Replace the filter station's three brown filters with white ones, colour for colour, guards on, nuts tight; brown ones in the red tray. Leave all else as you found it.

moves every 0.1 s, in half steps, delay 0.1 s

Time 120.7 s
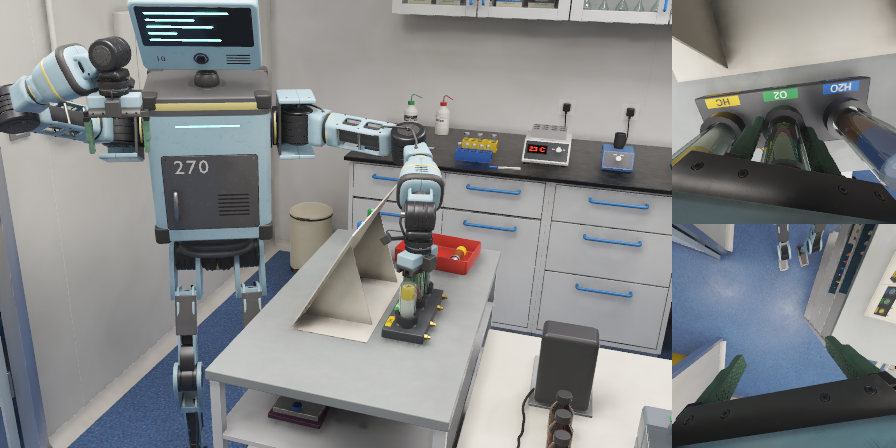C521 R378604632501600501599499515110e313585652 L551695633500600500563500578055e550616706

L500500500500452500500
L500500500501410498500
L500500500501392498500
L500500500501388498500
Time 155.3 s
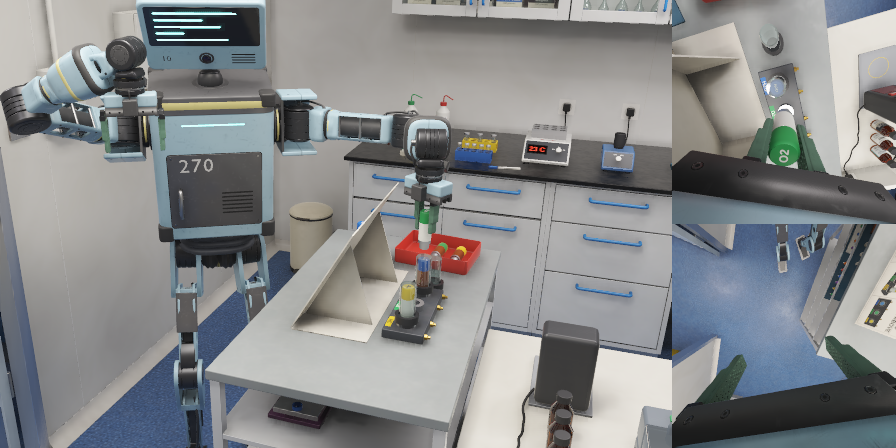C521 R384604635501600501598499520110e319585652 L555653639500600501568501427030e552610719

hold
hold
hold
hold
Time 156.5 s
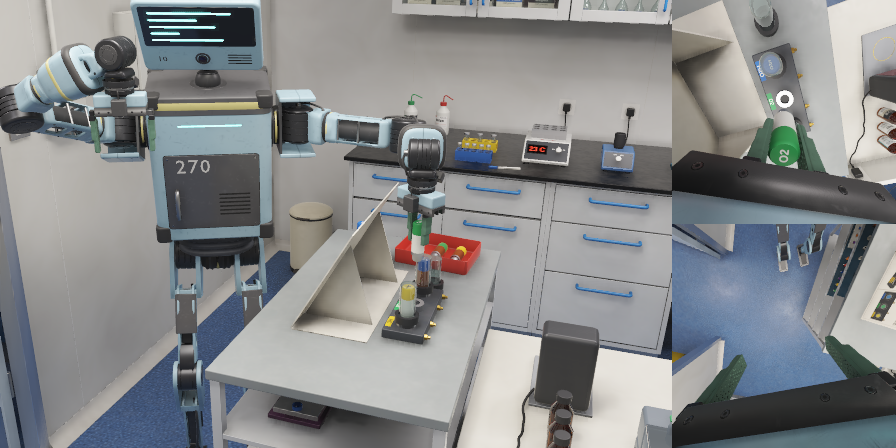C521 R380604635501600501599499517110e315585653 L551659633500600500566500425030e550612710

L500566500
L501558498498500499500
L501540498
L500524500
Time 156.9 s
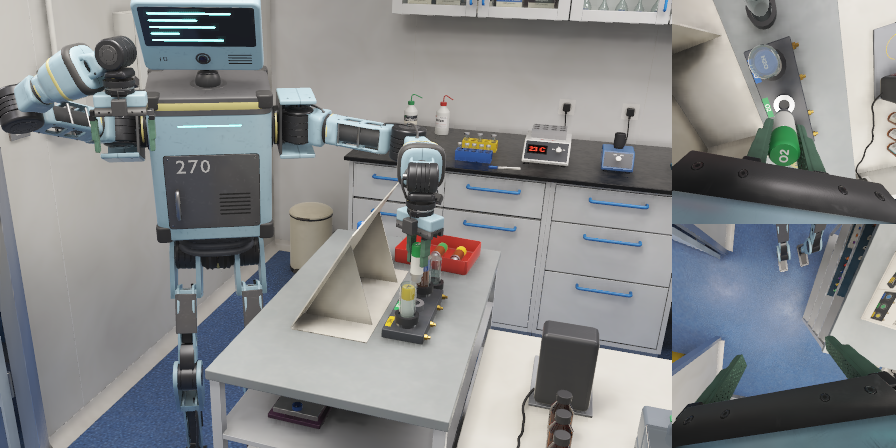C521 R380604635501600500599499517110e315585653 L552672633500600500566500425030e550617710

hold
L500502500
hold
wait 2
L498520499
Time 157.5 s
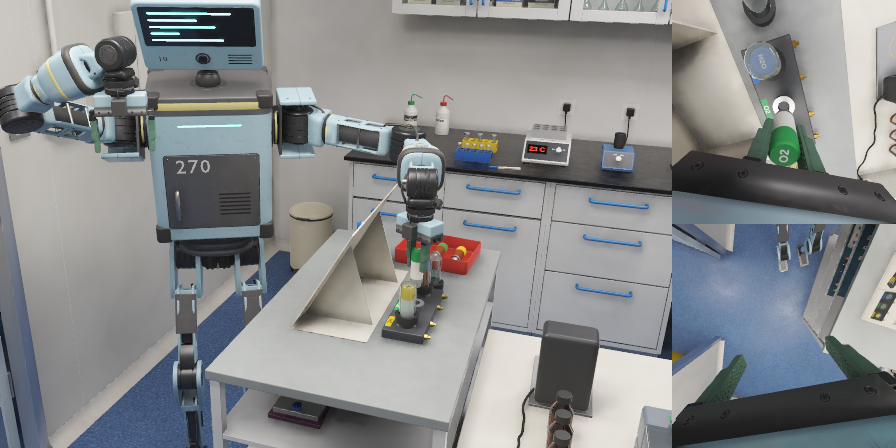C521 R380604635501600500599499517110e315585653 L552675633500600500566500425030e550618710

L498540499
L499548502
L502542501
L502532501
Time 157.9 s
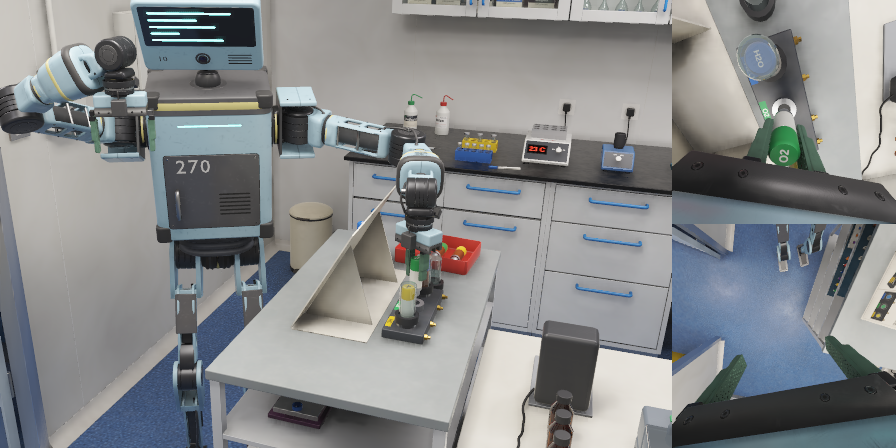C521 R380604635501600501599499517110e315585653 L551682633500600500566500425030e550620710

L500524500
L500518500
L499516502
L500512500
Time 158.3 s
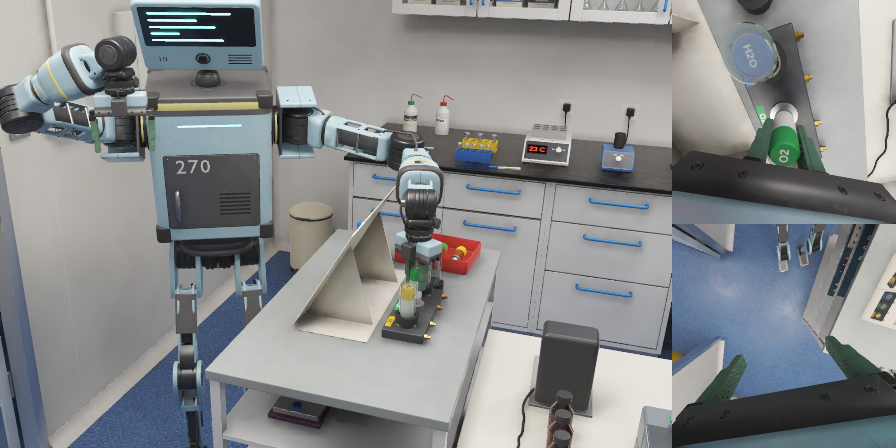C521 R380604635501600500599499517110e315585653 L551688633500600500566500425030e549622709

L500508500
L500504500
hold
hold
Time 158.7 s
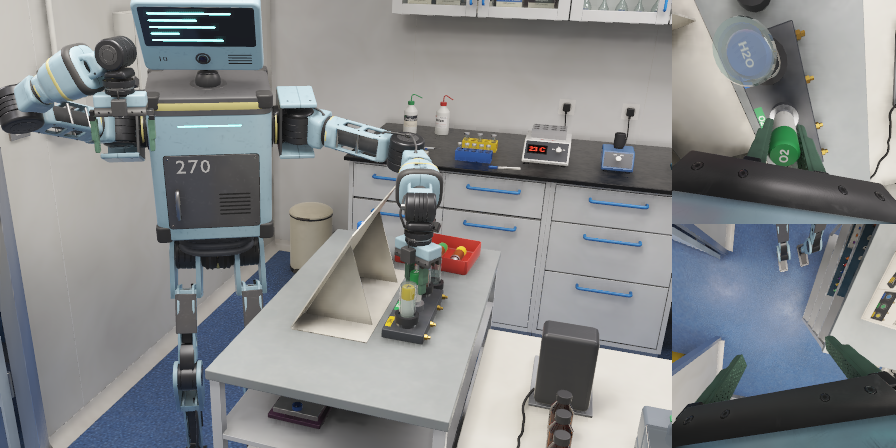C521 R380604635501600500599499517110e315585653 L551690633500600500566500425030e549623709

L500500500500500500518
hold
hold
hold
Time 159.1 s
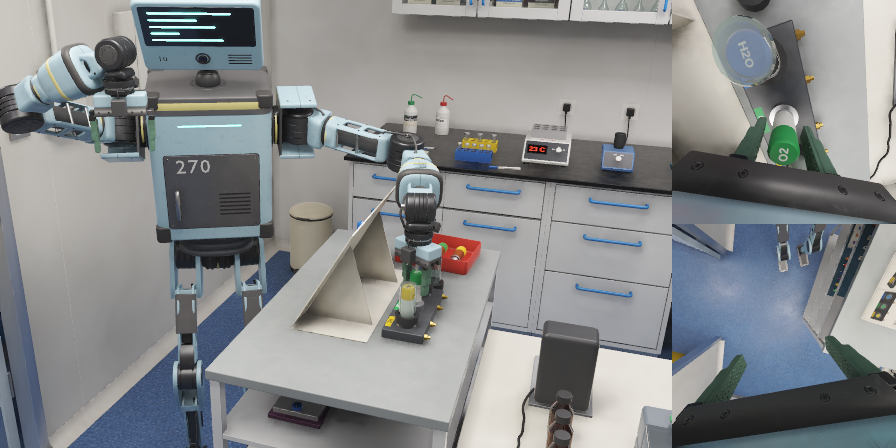C521 R380604635501600500599499517110e315585653 L552690633500600500566500425048e549623709

hold
hold
hold
L500476500
L500448500
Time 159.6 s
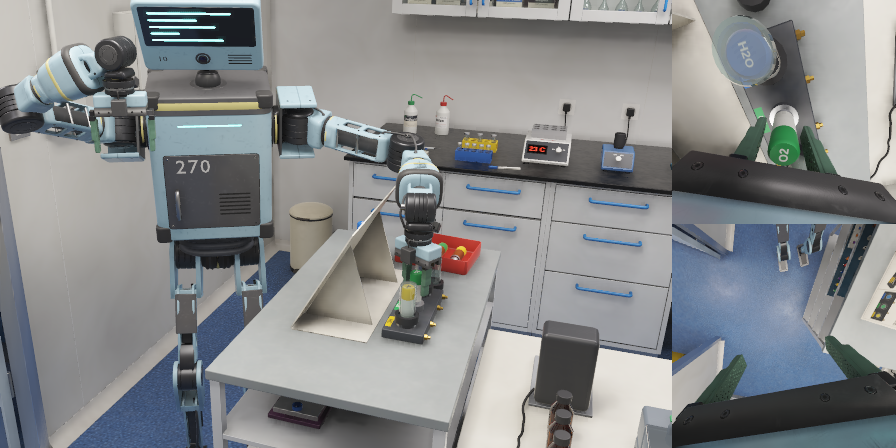C521 R380604635501600501599499517110e315585653 L552690633500600500566500425048e549623709

L500426500
L502420505500500500503
L510434524
L518460549502500501504
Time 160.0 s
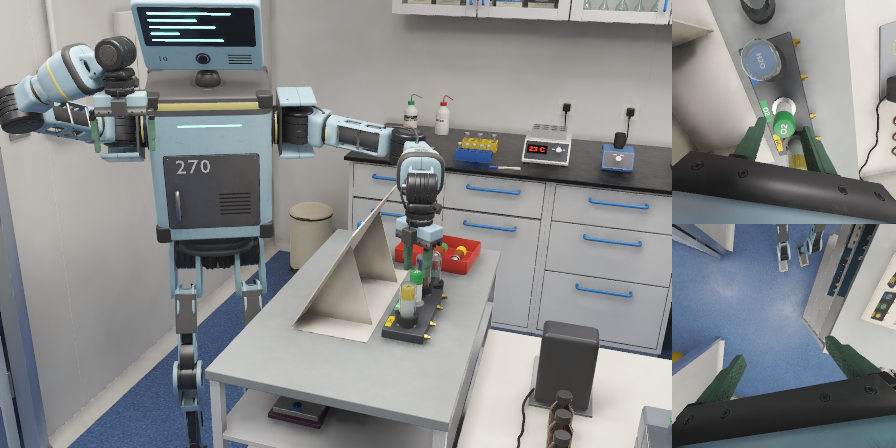C521 R380604635501600500599499517110e315585653 L552675633500600499566499425051e550618711

L530482573
L539496588499500502505
L541502598
L541504600500502500504
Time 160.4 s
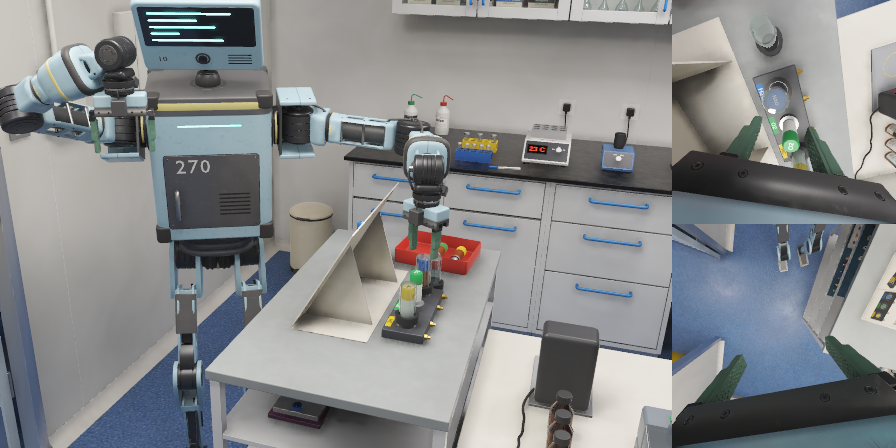C521 R380604635501600501599499517110e315585653 L558670648500600500566500425060e555616725

L541504600
L538510594
L531534572
L520560545
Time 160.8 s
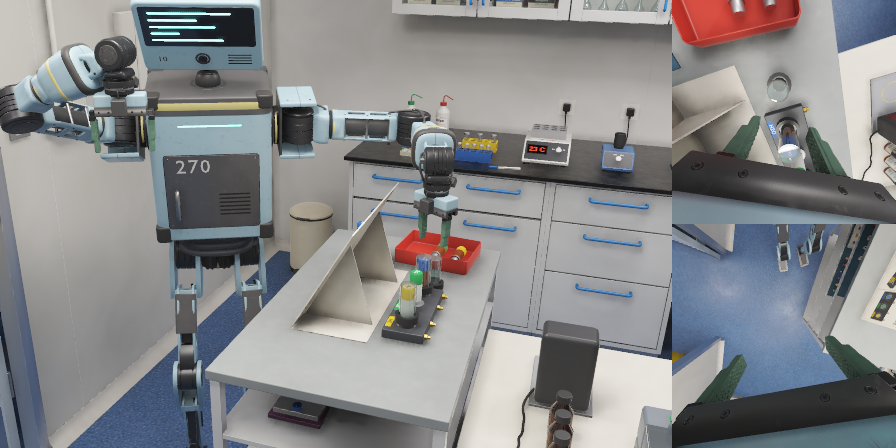C521 R380604635501600501599499517110e315585653 L567671669500600499566499425064e557614746

L509558521
L503538508
L501518503
hold
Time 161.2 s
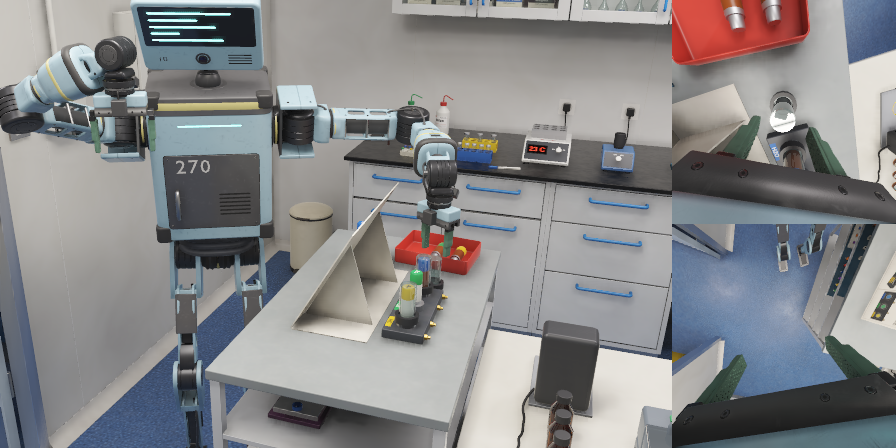C521 R380604635501600501599499517110e315585653 L569683676500600500566500424064e557614751

hold
hold
hold
L498516504
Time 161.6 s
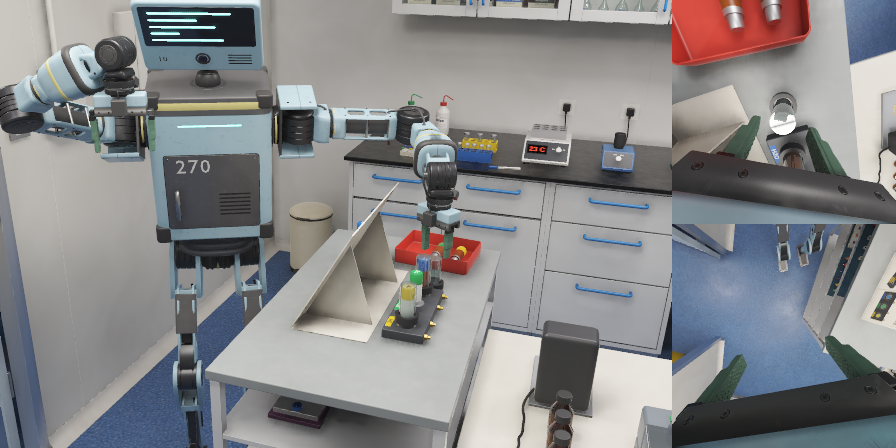C521 R380604635501600500599499517110e315585653 L569683676500600500566500425064e557614751

L500536506
L500556504
L499566502
L500564500
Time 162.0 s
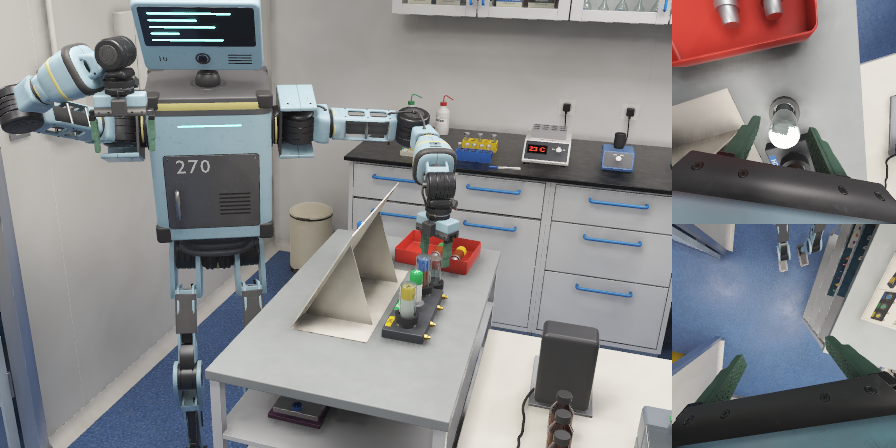C521 R380604635501600500599499517110e315585653 L569692676500600500566500424064e557615750

L500552500
L500534500
L500520500
L500510500
